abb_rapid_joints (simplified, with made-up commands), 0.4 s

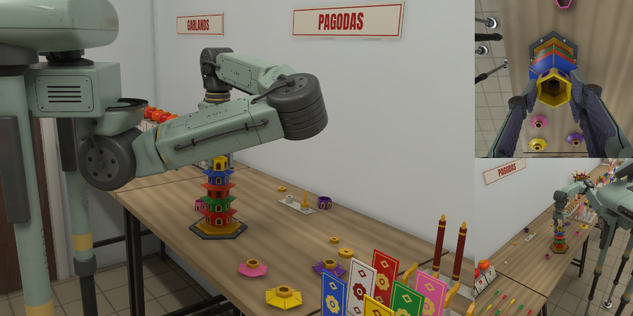R joints 17 105 -67 130 -64 97 -3, 431 260 197, 0 0 -100, 87 49 0, 41. Torso joints 617. Base. Camera 402 -844 507, 7 96 -27, 100 -7 1
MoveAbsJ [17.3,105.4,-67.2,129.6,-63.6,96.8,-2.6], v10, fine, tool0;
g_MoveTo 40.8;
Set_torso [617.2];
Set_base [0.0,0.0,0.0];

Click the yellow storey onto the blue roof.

MoveAbsJ [17.5,104.4,-69.1,130.2,-65.2,95.8,-2.8], v20, fine, tool0;
g_MoveTo 31.7;
Set_torso [616.0];
Set_base [-0.1,-0.3,0.0];
